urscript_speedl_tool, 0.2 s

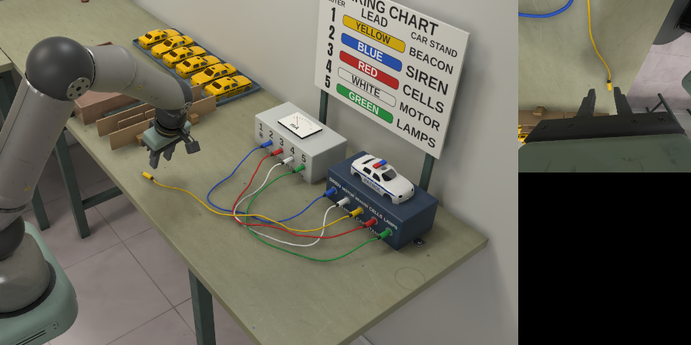R -243 840 1114, -28 93 24, -66 0 -75, 34. Camera 919, 0 62 78, 100 0 0

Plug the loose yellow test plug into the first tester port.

speedl(in_tool([-0.061, 0.028, 0.051, -0.11, -0.02, -0.23]), a=5)
rq_move(177)
